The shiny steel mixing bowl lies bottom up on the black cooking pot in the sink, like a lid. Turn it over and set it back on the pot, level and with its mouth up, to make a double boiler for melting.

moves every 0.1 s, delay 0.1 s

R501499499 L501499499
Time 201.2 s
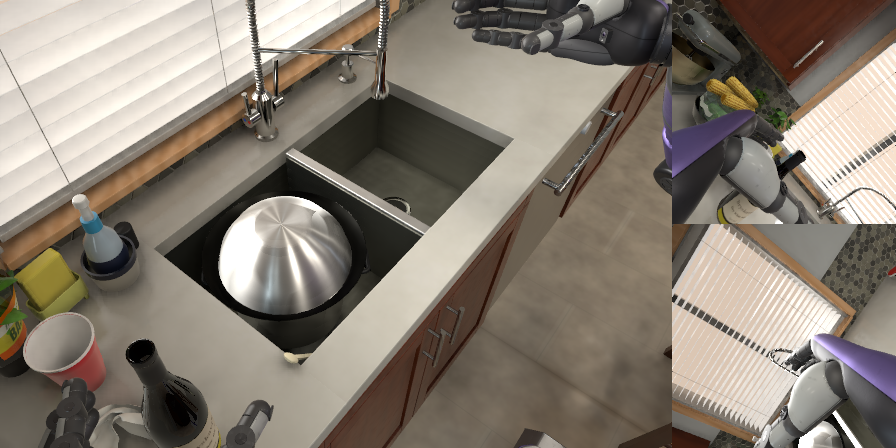C548 R557602448405499469469511594168t526482716i537682718m507683719r478684713l451681680e691702470 L451641309508506599600501492168t526518716i537318718m507317719r478316713l451319680e547735196

R495502498503500498500
R485506496507499495500
R475511493511498492500
R470514491514498490500
R469517490515498489500
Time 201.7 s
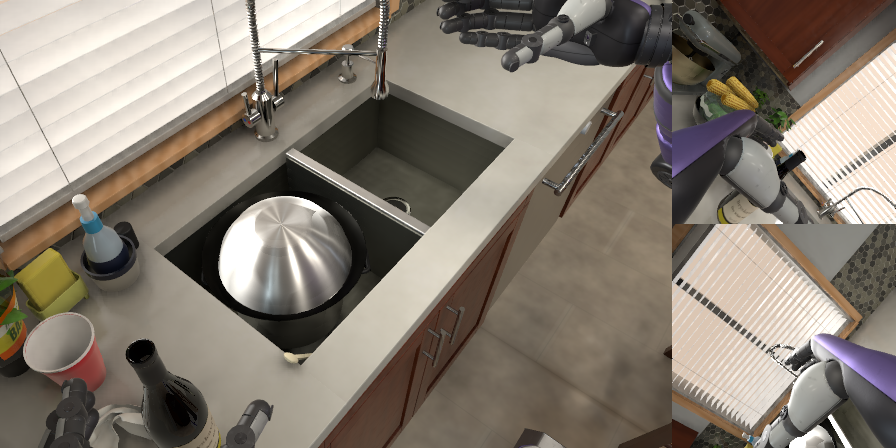C548 R549607446406511468468502595168t526481716i537682718m507683719r478684713l451681680e689698472 L451641309508506600600501492168t526518716i537318718m507317719r478316713l451319680e547735196

R469519488516498489500
R469520487516498489500e483483507
R470521487515498489500e481483506
R471521486515498490500e479485504
R471522485516498490500e478486502
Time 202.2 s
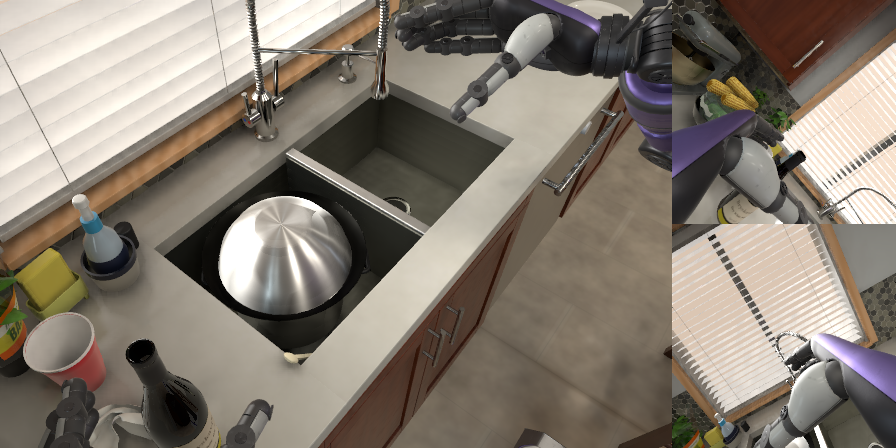C548 R533620440412538472463481591168t526481716i537682718m507683719r478684713l451681680e679688477 L451641309508506600600501492168t526518716i537318718m507317719r478316713l451319680e547734196

R471523485516498490500e476487500 L501499499
R471523483516497490500e476487499
R471525482515497489500e474488498
R471525483515498490500e473488496
R471526482516498490500
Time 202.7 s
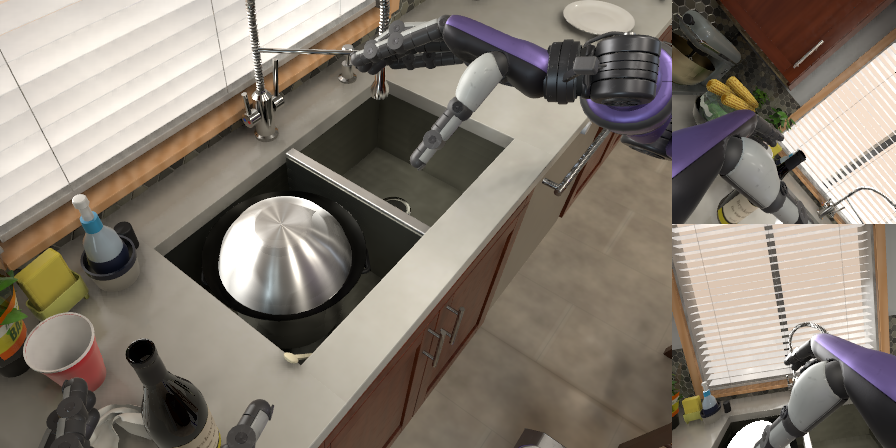C548 R517635433422561484454463581168t526481716i537682718m507683719r478684713l451681680e666679477 L451641310508506600600501492168t526518716i537318718m507317719r478316713l451319680e547735196

R471526482516498490500
R471526482516497490500
R470527481516497491500e472490490
R470527481516498491500e471489489
R470527481516498491500e470490487
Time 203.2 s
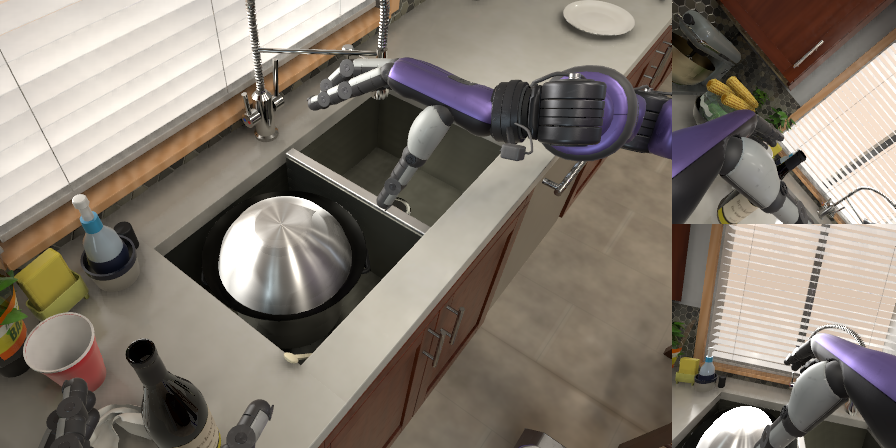C548 R502651425435576503444449565168t526481716i537682718m507683719r478684713l451681680e650672473 L451641310508506600600501492168t526518716i537318718m507317719r478316713l451319680e547735196

R469527481516497491500e469490485
R468528481516497491500e468491482
R470524483514498492500e470491482
R474520484512498493500
R481514488509498496500
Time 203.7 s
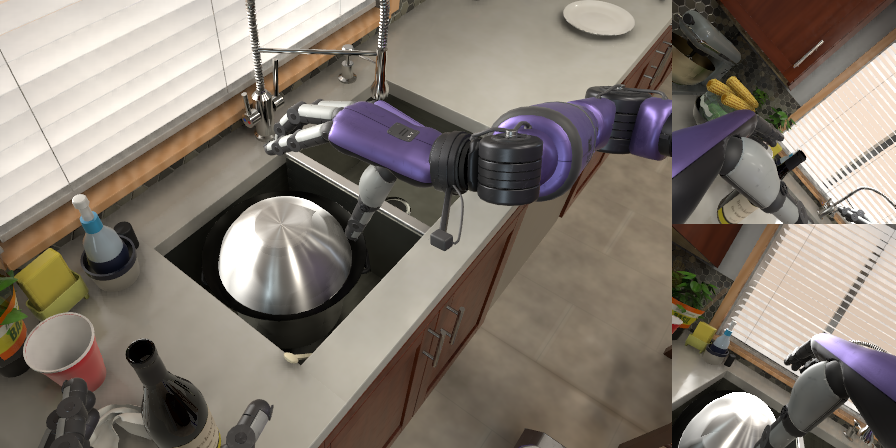C548 R486666418449582525432444548168t526481716i537682718m507683719r478684713l451681680e633664465 L451641309508506600600501492168t526518716i537318718m507317719r478316713l451319680e547735196

R489508493505498498500
R496503497502499500500
hold
hold
hold
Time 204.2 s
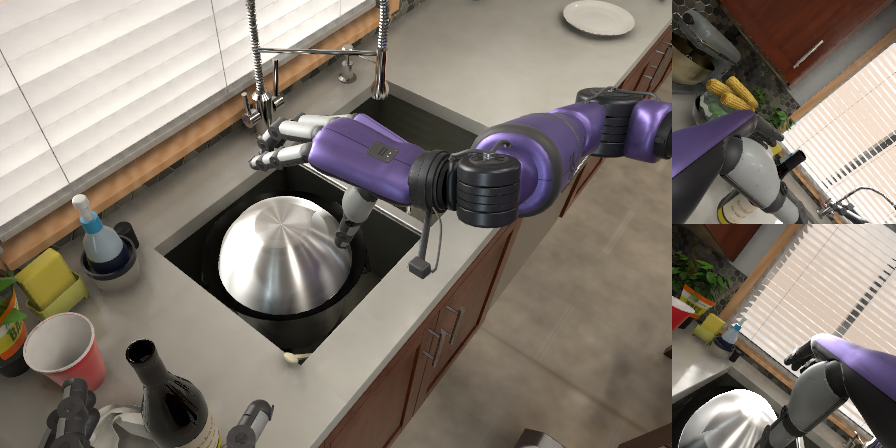C548 R482670416451582530430443542168t526481716i537682718m507683719r478684713l451681680e627662460 L451641310508506599600501492168t526518716i537318718m507317719r478316713l451319680e547735196

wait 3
R501498498
hold
R502498498
hold
hold
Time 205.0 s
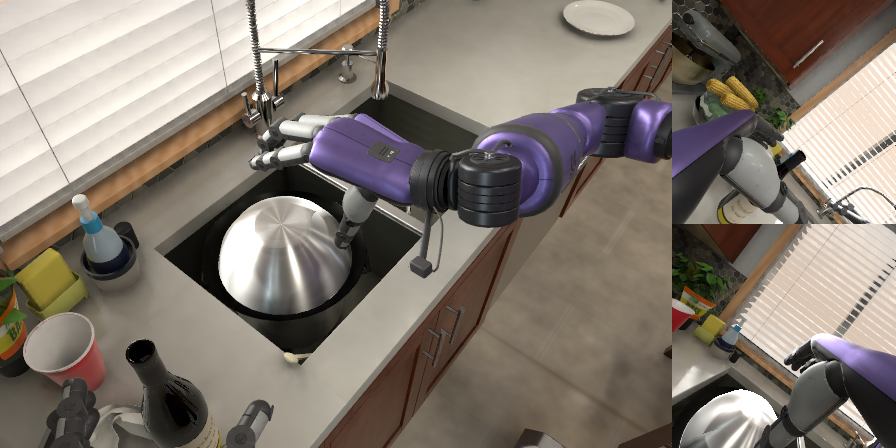C548 R482669415451582530430443543168t526481716i537682718m507683719r478684713l451681680e627663460 L451641310508506599600501492168t526518716i537318718m507317719r478316713l451319680e547735196

R496509502501500501500
R492518505502500503500e506514499
R490524506503500505500e508517499
R490522507504500506500e508517499
R491519506503500506500e506516498
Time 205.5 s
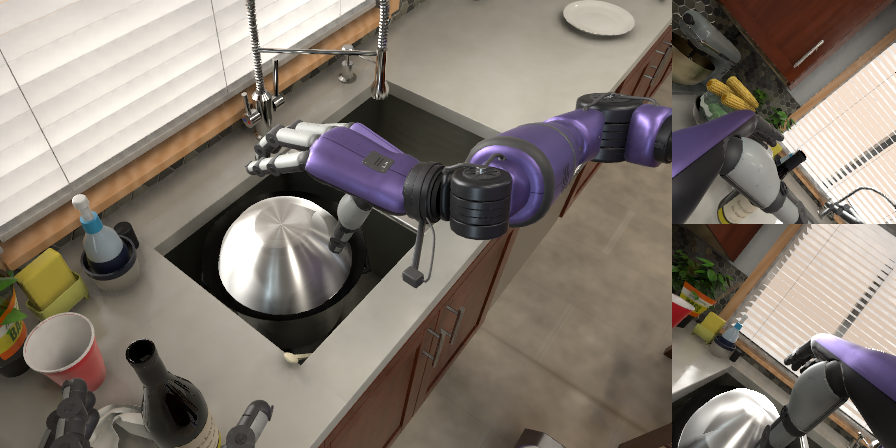C548 R479675417448579532432439541168t526481716i537682718m507683719r478684713l451681680e628666460 L451641310508506599600501492168t526518716i537318718m507317719r478316713l451319680e547735196

R492516505503499505500e506515498
R492514506503499505500e506514498
R493514506503500505500e505514497
R491515506503500506500e504515496
R490514506504500507500t504505502e504516495
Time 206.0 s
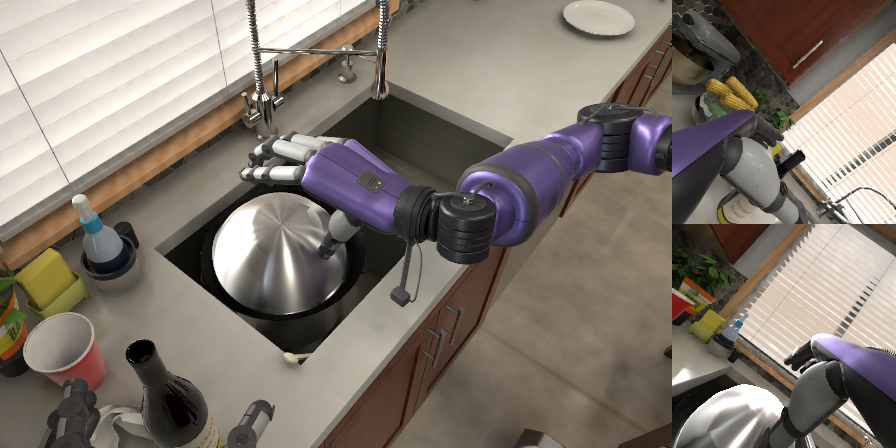C548 R474683420442573536437432537168t523477715i537682718m507683719r478684713l451681680e631672460 L452641309508506599600501492168t526518716i537318718m507317719r478316713l451319680e547735196

R493511504504500508500t503506502e504515495
R495511504504500508500t504508503
R494512504503500507500t505509503
R495512503502501506500t505507503
R497509502502501506500t505511504
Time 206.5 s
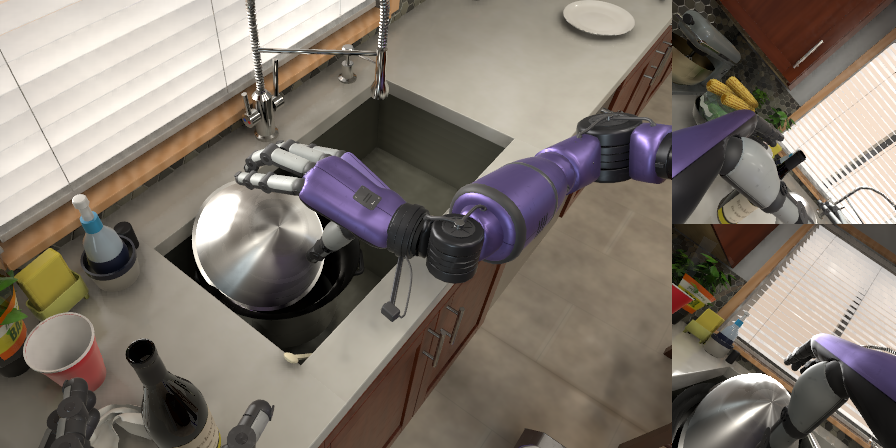C548 R470689422436566539442425533168t524475714i537682718m507683719r478684713l451681680e633677459 L451641310508506599600501492168t526518716i537318718m507317719r478316713l451319680e547735196

R498508501502500505500t505511504
R501505500502500504500
R505500498t499506502
R507497497501500501500
R508495496t497502501e499497501
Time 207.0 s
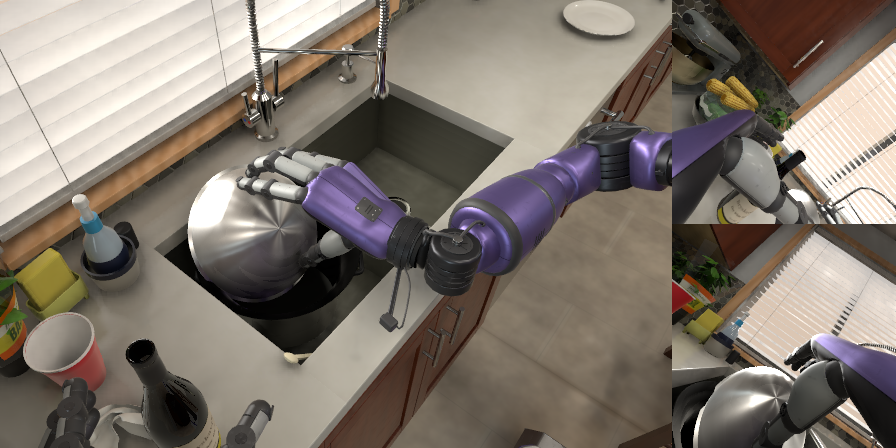C548 R470692422433562540447422532168t531485718i537682718m507683719r478684713l451681680e635682457 L451641310508506599600501492168t526518716i537318718m507317719r478316713l451319680e547735196

R509492494500500499500t497498499
R510490492499500498500t498496499
R510492493498500496500t499496499
R510494494498500496500t499498500
R508494495498501496500
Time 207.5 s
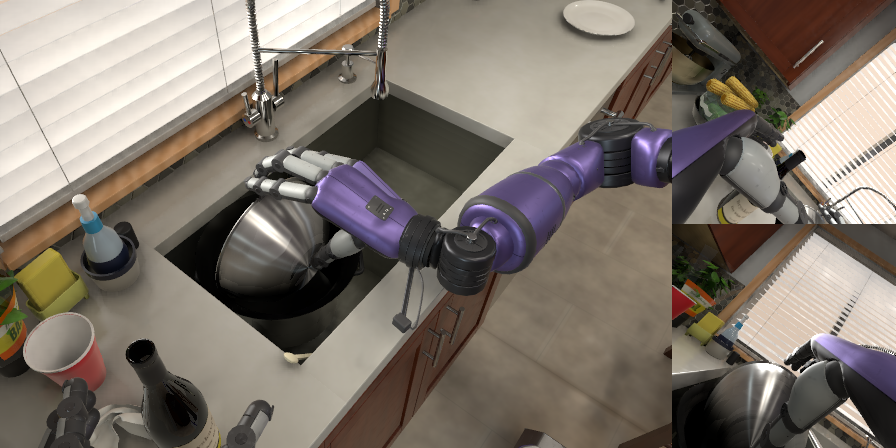C548 R475689419434565539445424533168t527481716i537682718m507683719r478684713l451681680e635680459 L451641309508506599600501492168t526518716i537318718m507317719r478316713l451319680e547735196

R508494495497501495500
R508493495497500494500t499503501
R508492495497500494500t499504501
R507490495496500494500e494489501
R505488496496500493500t500504501e492486501
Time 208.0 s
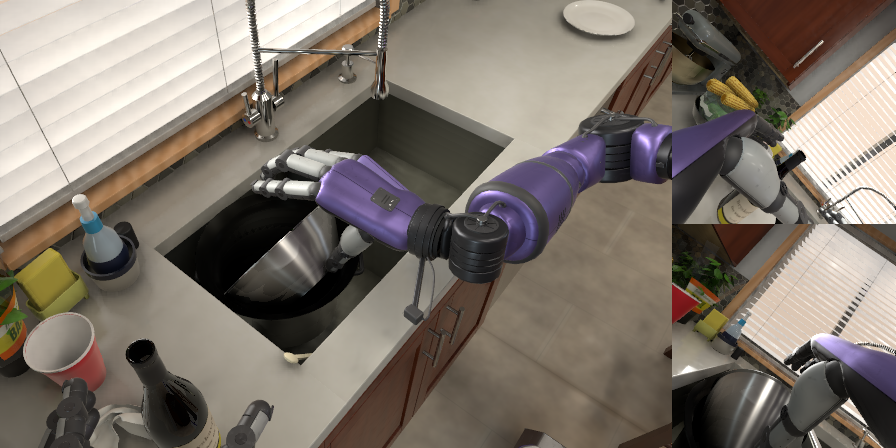C548 R479687417441573535438431537168t526479715i537682718m507683719r478684713l451681680e634677459 L451641310508506599600501492168t526518716i537318718m507317719r478316713l451319680e547735196

R504484497496500493500e490485500
R503480497496500492500t500503501e488484499
R500477499495500492500t500501501e486481498
R495474503495501492500t500499500
R489478507496501493500
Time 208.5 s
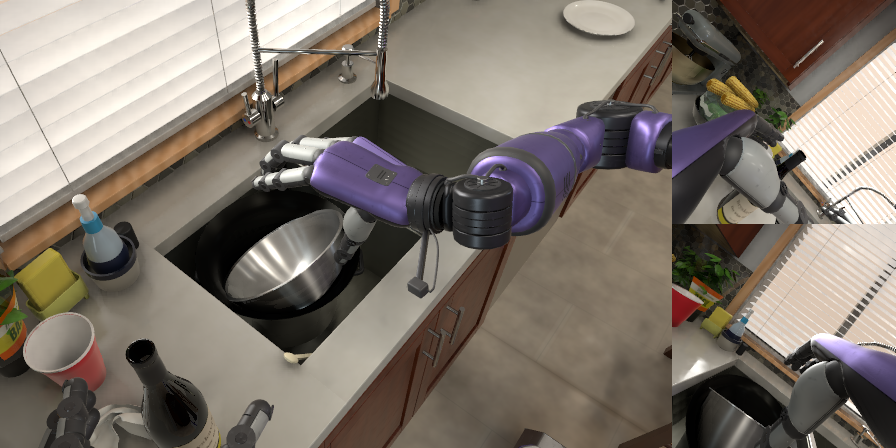C548 R481680415452583529429444543168t526483717i537682718m507683719r478684713l451681680e629668460 L451641310508506600600501492168t526518716i537318718m507317719r478316713l451319680e547735196

R485483509497500494500t500499500
R486489509498500496500
R490493507499500499500
R496497503
hold
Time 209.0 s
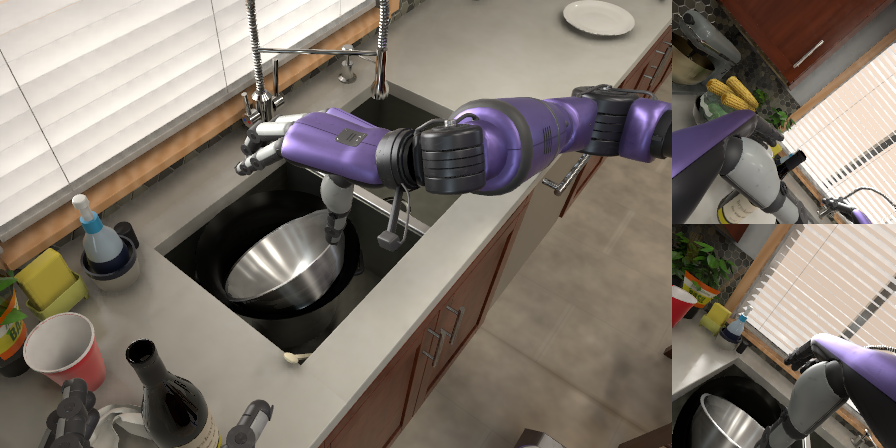C548 R475673419463590523423457546168t526482716i537682718m507683719r478684713l451681680e622659457 L451641310508506600600501492168t526518716i537318718m507317719r478316713l451319680e547735196

hold
hold
hold
R500499499
hold
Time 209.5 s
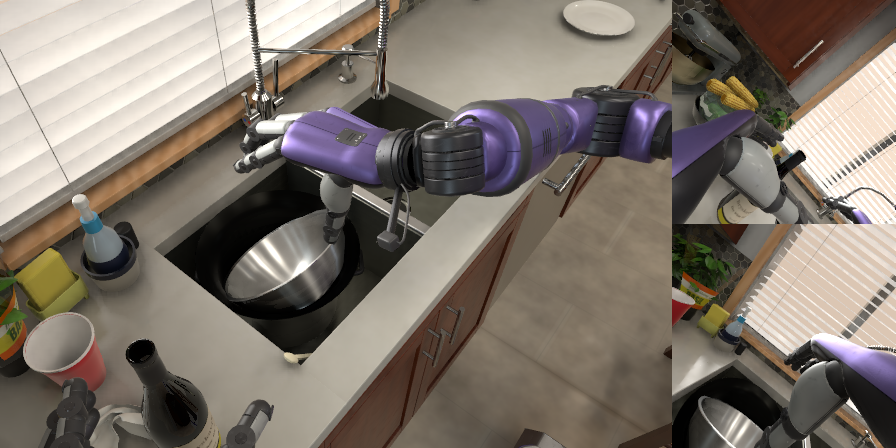C548 R475673420461589524424455546168t526481716i537682718m507683719r478684713l451681680e623660458 L451641310508506599600501492168t526518716i537318718m507317719r478316713l451319680e547735196

hold
hold
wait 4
R493504501e498501497
R485510503e494502493
R481514504e493505491
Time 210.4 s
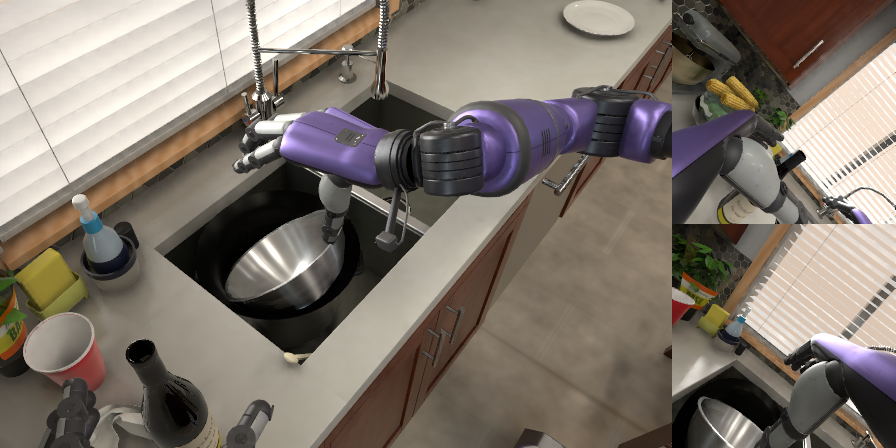C548 R474674420461589524424454546168t526481716i537682718m507683719r478684713l451681680e622660457 L451641310508506599600501492168t526518716i537318718m507317719r478316713l451319680e547735196

R484515502e494508491
R496515497
R508517493
R512517492500500502500
R509516494
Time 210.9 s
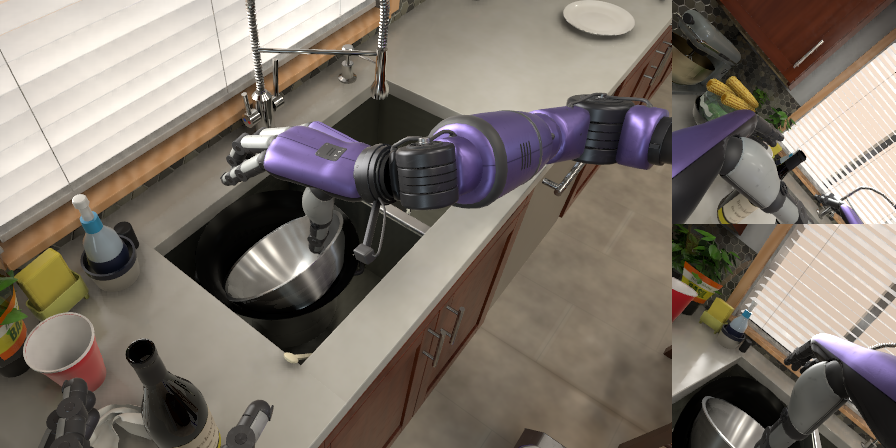C548 R468682420462589524423455546168t526482716i537682718m507683719r478684713l451681680e621663455 L451641309508506599600501492168t526518716i537318718m507317719r478316713l451319680e547735196

R506514494
R506513494
R506513495t501497499e502506499
R506512496
R504508497t501495499
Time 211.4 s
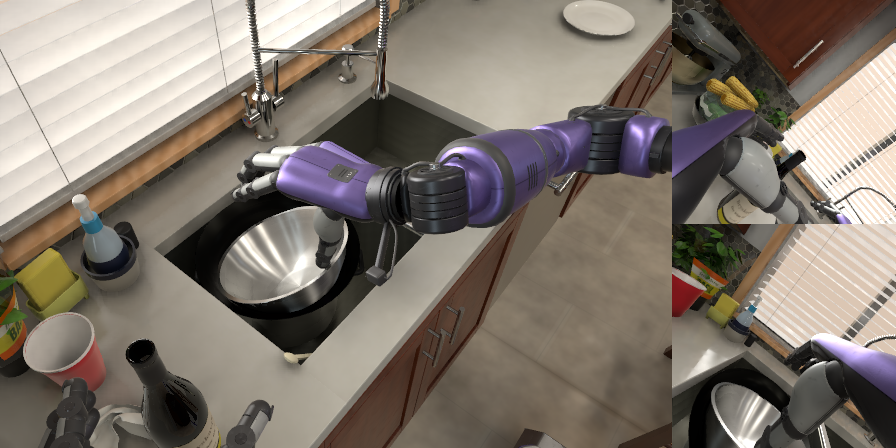C548 R472690417461589524424454546168t526484717i537682718m507683719r478684713l451681680e624668455 L451641310508506599600501492168t526518716i537318718m507317719r478316713l451319680e547735196

R503504497
Rt501495498
hold
Rt501494498
hold
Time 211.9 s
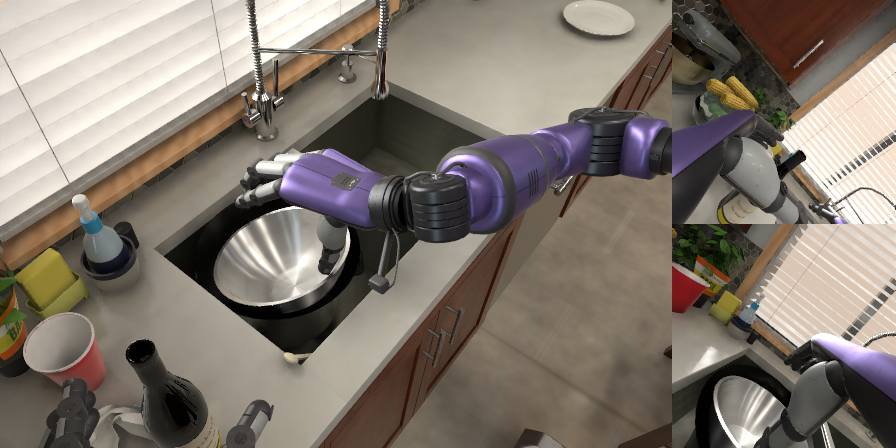C548 R473693417460589524424454546168t527483716i537682718m507683719r478684713l451681680e625670455 L451641310508506599600501492168t526518716i537318718m507317719r478316713l451319680e547735196

Rt500495498
Rt500498499
Rt501501500
Rt501503501
Rt501505502
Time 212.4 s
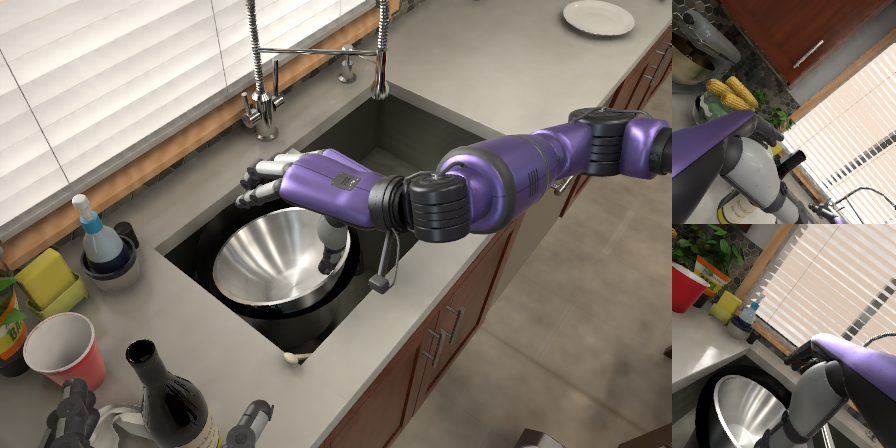C548 R473693417461589524424454546168t527484716i537682718m507683719r478684713l451681680e625670455 L451641310508506599600501492168t526518716i537318718m507317719r478316713l451319680e547735196

hold
Rt501501500
Rt501498499
Rt500498499
Rt500501501
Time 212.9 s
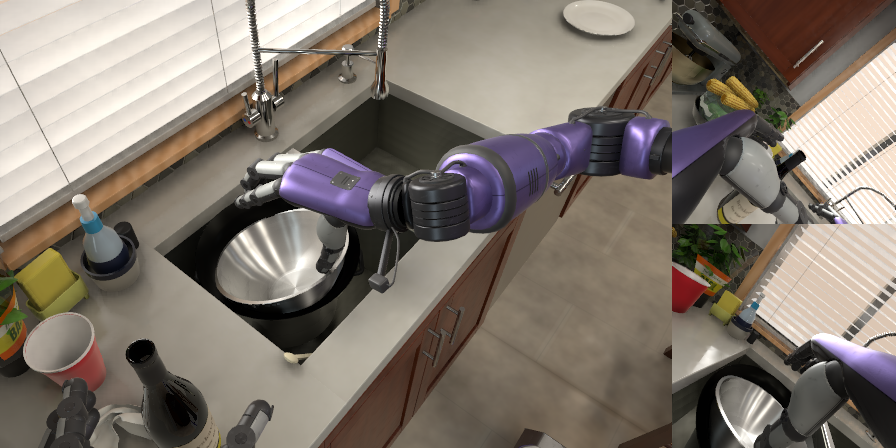C548 R473693417461589524424455546168t528489717i537682718m507683719r478684713l451681680e625670455 L451641310508506599600501492168t526518716i537318718m507317719r478316713l451319680e547735196

Rt500500501
R502499499t500501500
R503500498t500498499
R504502497
R505502496t500499500
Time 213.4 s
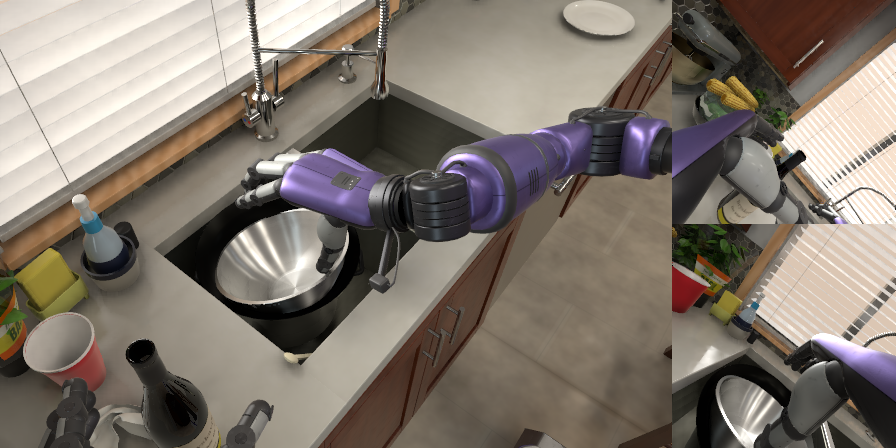C548 R473693417461589524424454546168t528489718i537682718m507683719r478684713l451681680e625670455 L451641310508506599600501492168t526518716i537318718m507317719r478316713l451319680e547735196

R505502496
R505501496
R505501496t500497499
hold
Rt500496499
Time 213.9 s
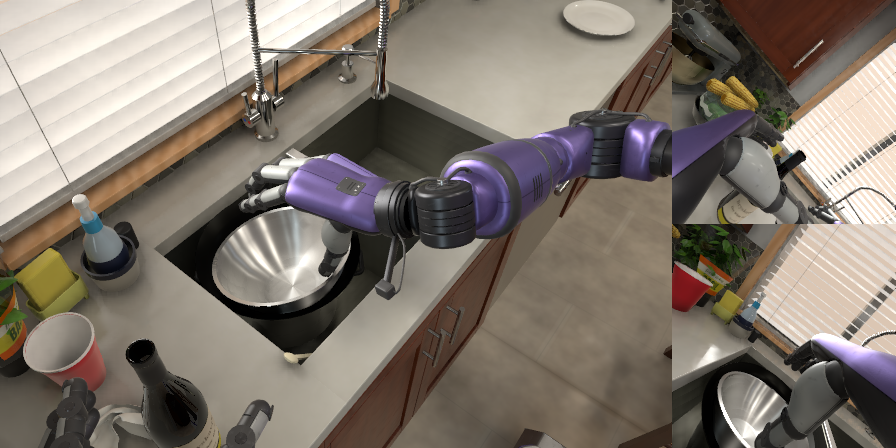C548 R475695415460589524424454546164t528493719i537682718m507683719r478684713l451681680e626672455 L451641310508506599600501492168t526518716i537318718m507317719r478316713l451319680e547735196

Rt500497500
hold
Rt500495499
Rt500494498
hold
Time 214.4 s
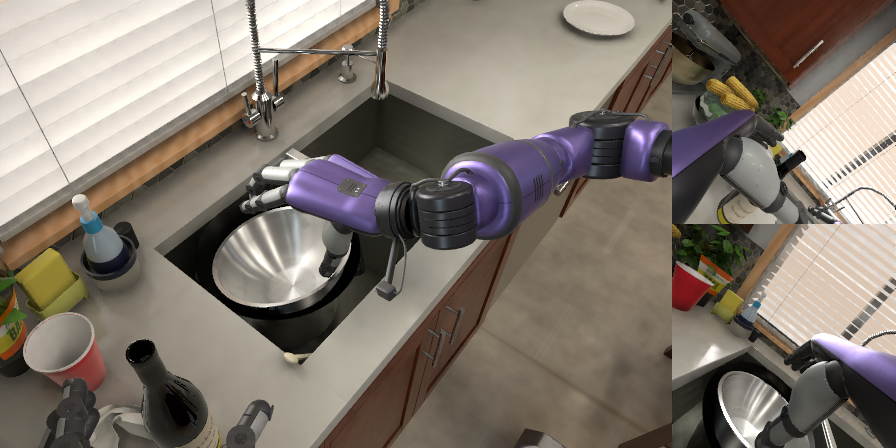C548 R475695415461589524424454546164t527493719i537682718m507683719r478684713l451681680e626672455 L451641310508506599600501492168t526518716i537318718m507317719r478316713l451319680e547735196

hold
Rt501497500
Rt501498500
Rt501497499
Rt500494498
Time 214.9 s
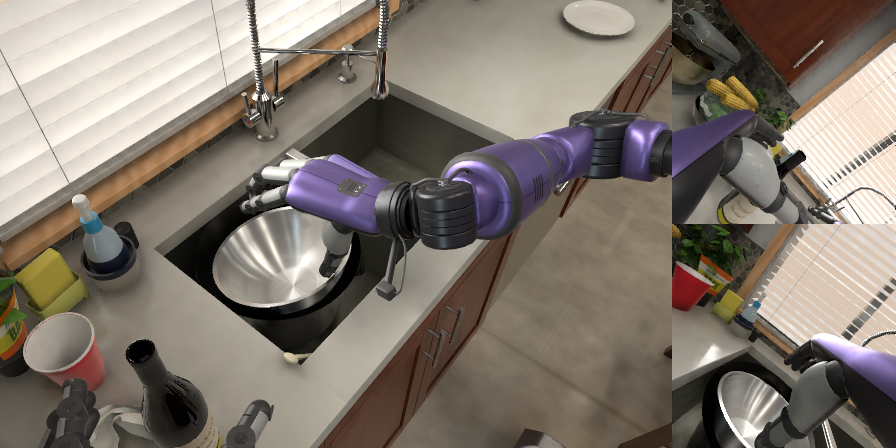C548 R475695415461589524424454546164t528493719i537682718m507683719r478684713l451681680e626672455 L451641310508506599600501492168t526518716i537318718m507317719r478316713l451319680e547735196

Rt500495499
Rt501497500
R502500498t501498500
R502504498t501495499
R501508499t500494498
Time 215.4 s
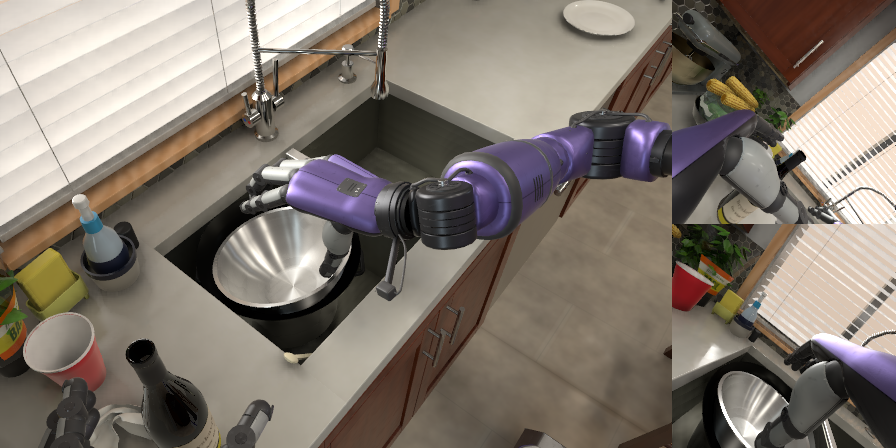C548 R475695415461589524424454546164t528493719i537682718m507683719r478684713l451681680e626672455 L451641310508506599600501492168t526518716i537318718m507317719r478316713l451319680e547735196

R500511500
R500512500t501496499
R500508499t501495499
R501504498e500501499
R501501498t501499500
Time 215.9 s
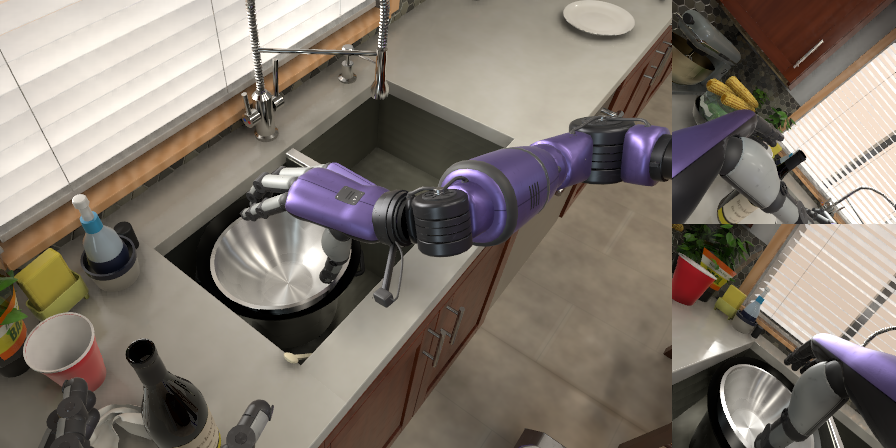C548 R475700416461589524424454546166t528491718i537682718m507683719r478684713l451681680e627674454 L451641310508506599600501492168t526518716i537318718m507317719r478316713l451319680e547735196

hold
hold
Rt500497499
hold
Rt500497500
Rt500497500
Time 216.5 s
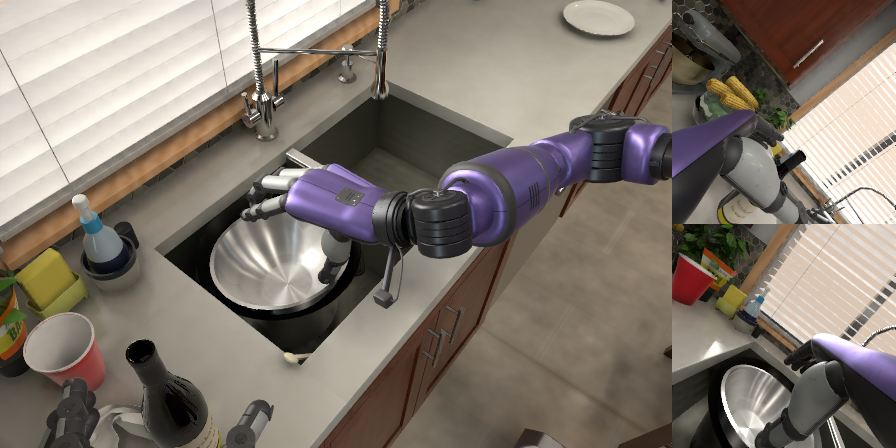C548 R475701415461589524424454546163t528494718i537682718m507683719r478684713l451681680e627674455 L451641310508506599600501492168t526518716i537318718m507317719r478316713l451319680e547735196

hold
Rt500493498
hold
Rt500494498
Rt500497499
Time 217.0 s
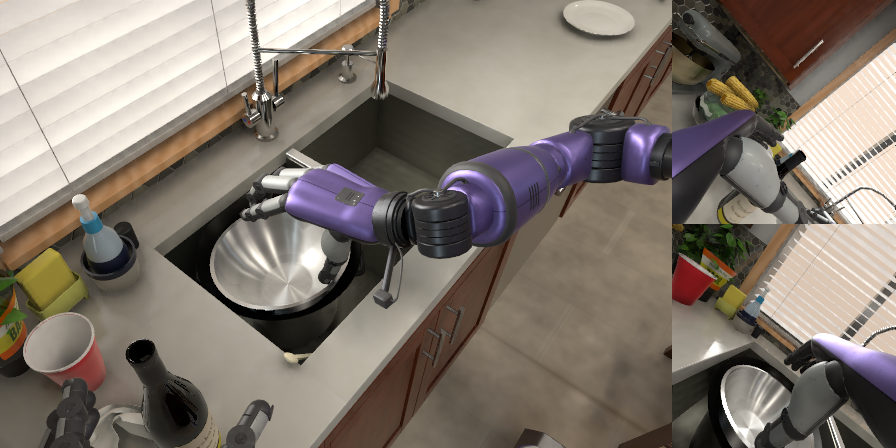C548 R475701416461589524424454546164t528492718i537682718m507683719r478684713l451681680e627674455 L451641310508506599600501492168t526518716i537318718m507317719r478316713l451319680e547735196

Rt500494498
hold
hold
R495496503t500496500
R490493506
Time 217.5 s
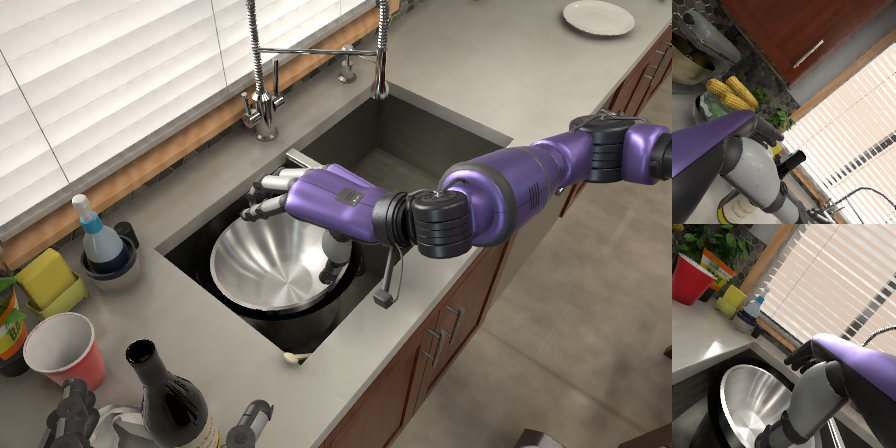C548 R474701416461589524424454546166t528491717i537682718m507683719r478684713l451681680e627674455 L451641310508506599600501492168t526518716i537318718m507317719r478316713l451319680e547735196

R491487506t501498500
R497483502t499495499
R505482497t499494499
R511487493t499495499
R513495491e501501501
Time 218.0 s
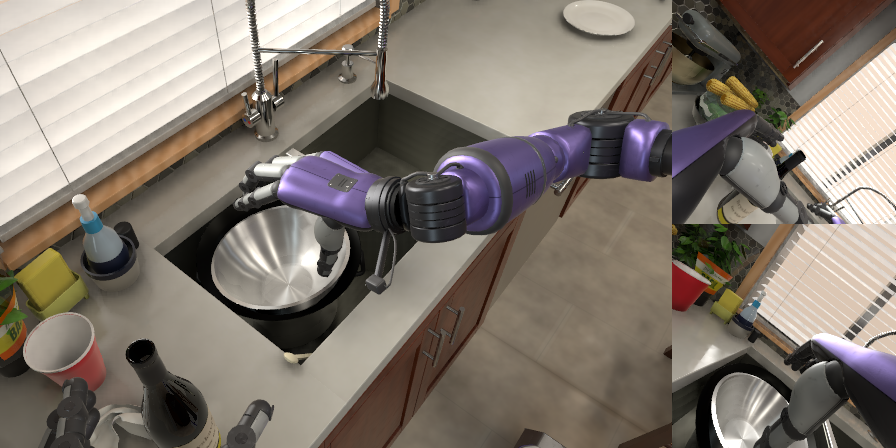C548 R473694417461589523424455546168t527482716i537682718m507683719r478684713l451681680e625671454 L451641310508506599600501492168t526518716i537318718m507317719r478316713l451319680e547735196

R512501491e502502501
R508506494
R504508496
R501507499
R500504499
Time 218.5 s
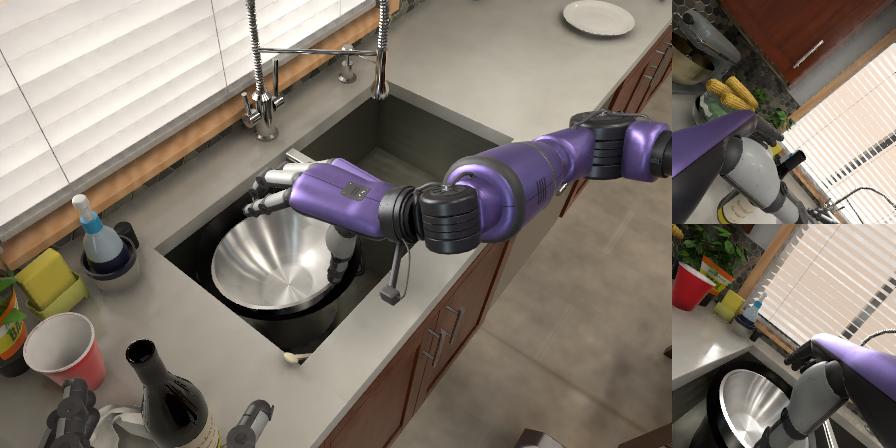C548 R477696414461589524424454546168t526482716i537682718m507683719r478684713l451681680e626672455 L451641310508506599600501492168t526518716i537318718m507317719r478316713l451319680e547735196

hold
hold
R501499500
hold
hold
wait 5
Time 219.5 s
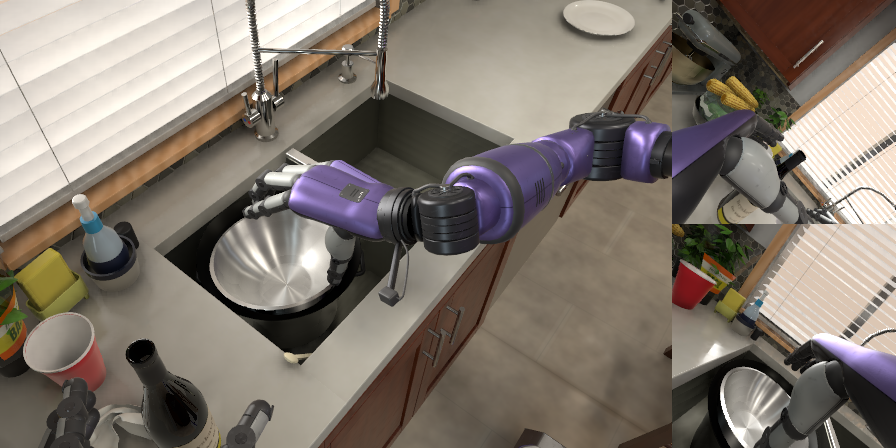C548 R476697414461589524424455546168t527482716i537682718m507683719r478684713l451681680e626673455 L451641310508506599600501492168t526518716i537318718m507317719r478316713l451319680e547735196

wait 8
R500501500
R499504501
R499504501
R500503500
hold
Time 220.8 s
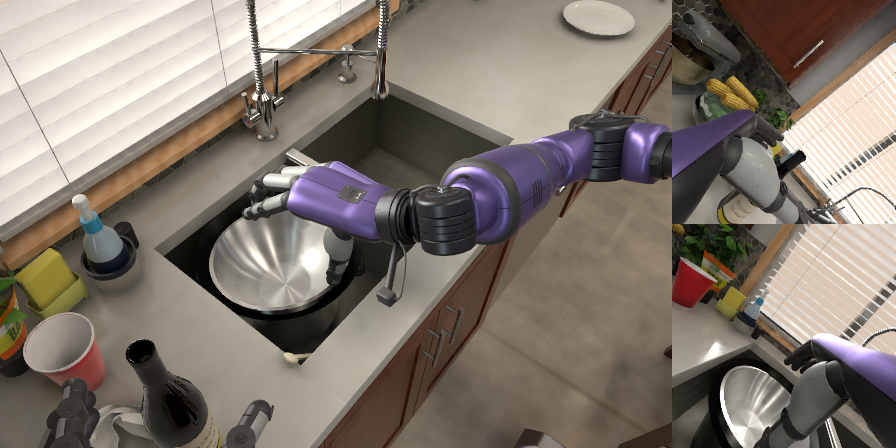C548 R476698415462589523424455546168t527481716i537682718m507683719r478684713l451681680e626673455 L451641310508506599600501492168t526518716i537318718m507317719r478316713l451319680e547735196

R501499499
hold
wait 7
R499503501
R497508502
R498508502
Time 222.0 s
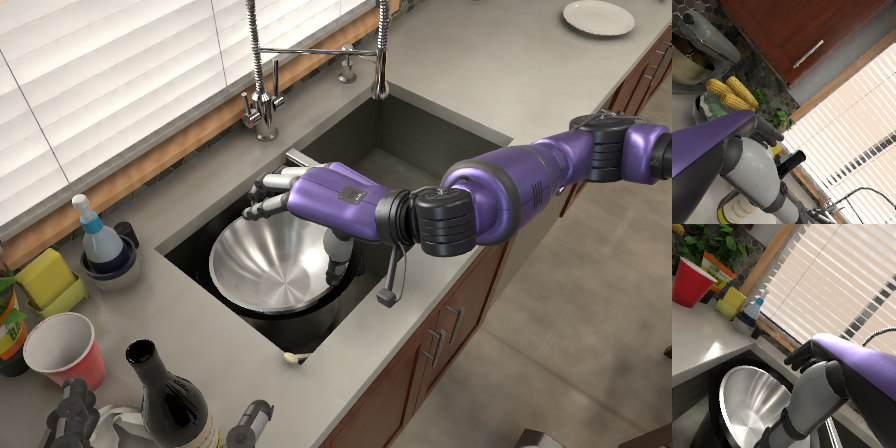C548 R475699415461589524424455546168t527481716i537682718m507683719r478684713l451681680e626674455 L451641309508506599600501492168t526518716i537318718m507317719r478316713l451319680e547735196

R500505500
R501503500
R501500500
R500490500
R501479499e495490501
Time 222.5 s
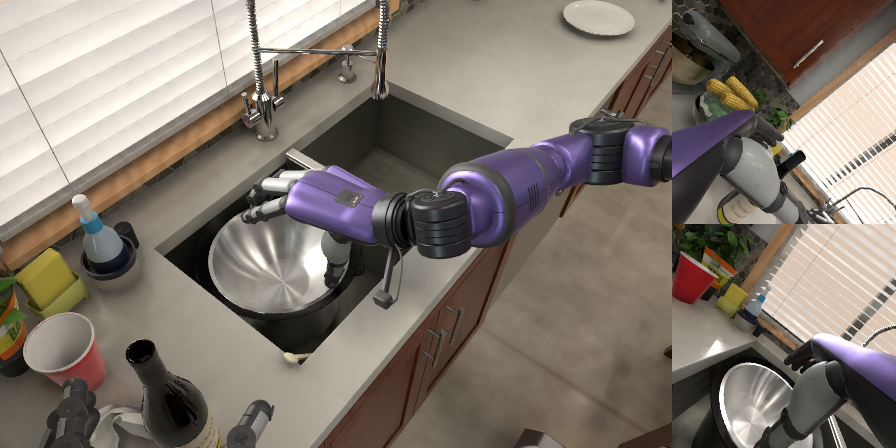C548 R475702415462589523423455546168t527481716i537682718m507683719r478684713l451681680e627675454 L451641309508506599600501492168t526518716i537318718m507317719r478316713l451319680e547735196

R503464497e493483503
R507456495e492480503
R512452492e492480502
R516454489e493481502
R520458487e494484501
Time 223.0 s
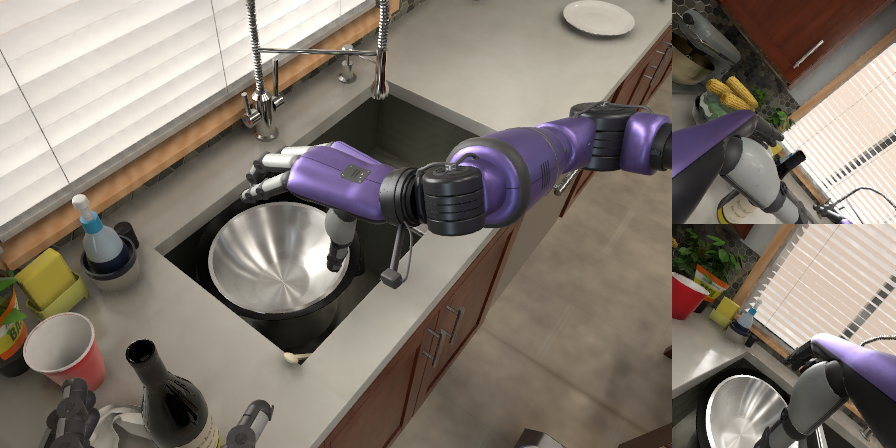C548 R477684414461589523424454546168t527481716i537682718m507683719r478684713l451681680e624666456 L451641310508506599600501492168t526518716i537318718m507317719r478316713l451319680e547735196

R521467486e495487501
R516478489
R510490493
R504497496
hold
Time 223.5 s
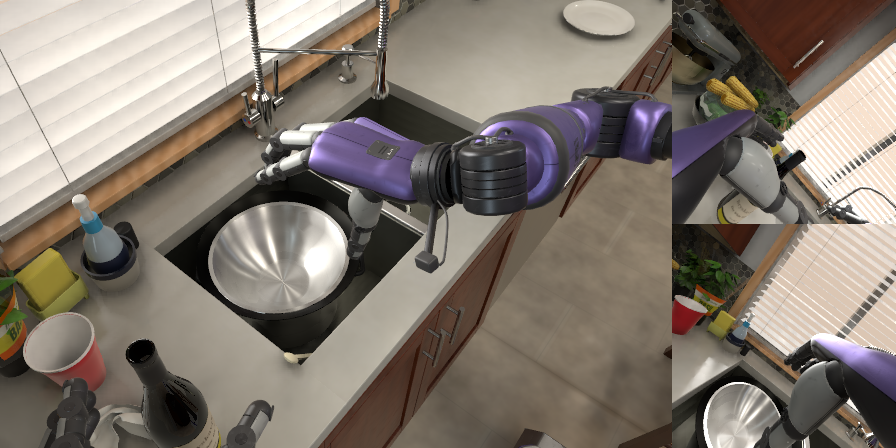C548 R486669409460589524424454546168t527481716i537682718m507683719r478684713l451681680e623660457 L451641309508506599600501492168t526518716i537318718m507317719r478316713l451319680e547735196

hold
hold
hold
hold
R502499500
hold
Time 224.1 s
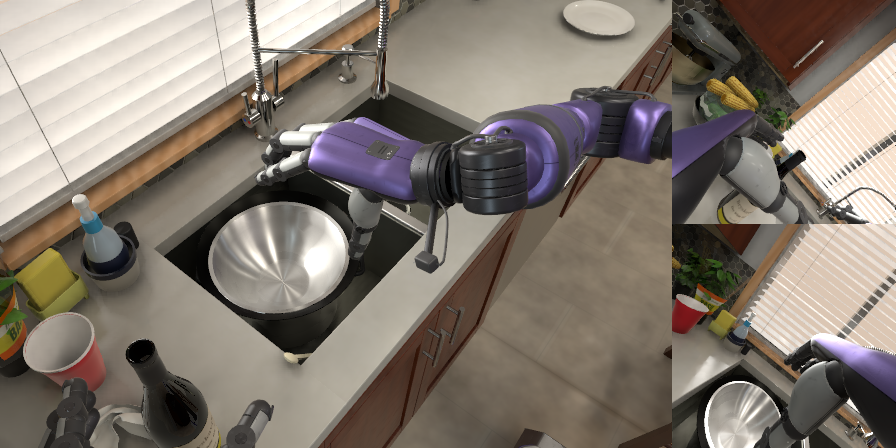C548 R486669408461589524424455546168t527481716i537682718m507683719r478684713l451681680e622660457 L451641310508506599600501492168t526518716i537318718m507317719r478316713l451319680e547735196

hold
hold
hold
hold
hold
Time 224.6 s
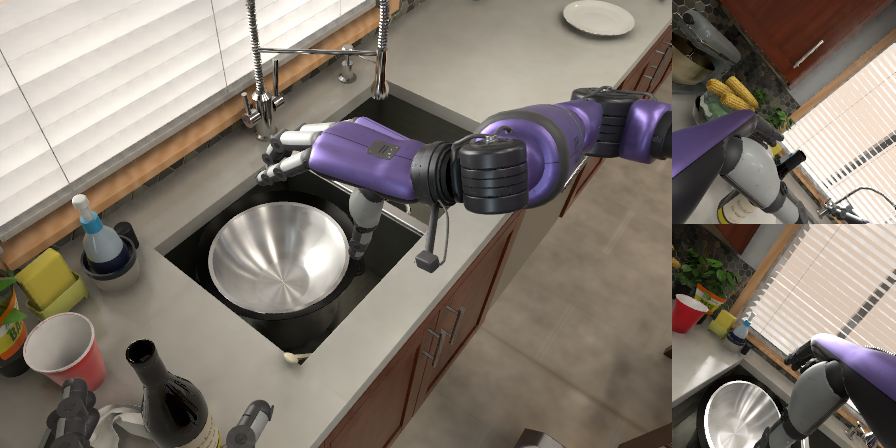C548 R486669409461589524424455546168t527481716i537682718m507683719r478684713l451681680e622660457 L451641310508506599600501492168t526518716i537318718m507317719r478316713l451319680e547735196

hold
hold
hold
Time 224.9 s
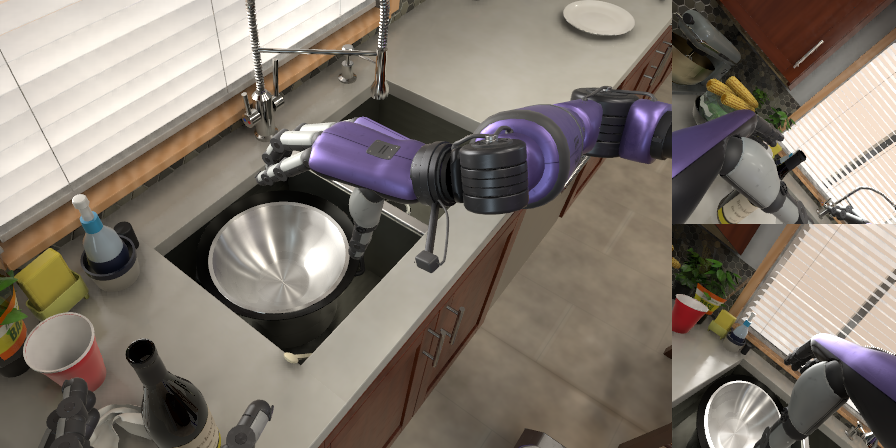C548 R486669409461589524424455546168t527481716i537682718m507683719r478684713l451681680e622660457 L451641310508506599600501492168t526518716i537318718m507317719r478316713l451319680e547735196

hold
hold
hold
hold
hold
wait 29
done
